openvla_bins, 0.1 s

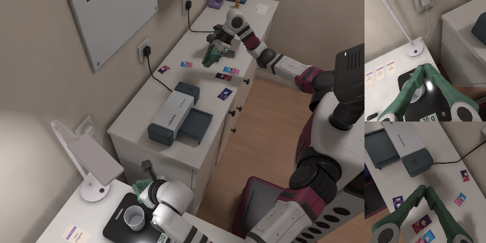R 105 -251 1123, -50 69 52, -39 -72 57, 0. L -136 204 813, -60 7 80, 60 -61 51, 0. Camera 876, 0 -62 -78

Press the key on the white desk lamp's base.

128 128 128 128 128 128 0 115 128 139 127 123 116 0
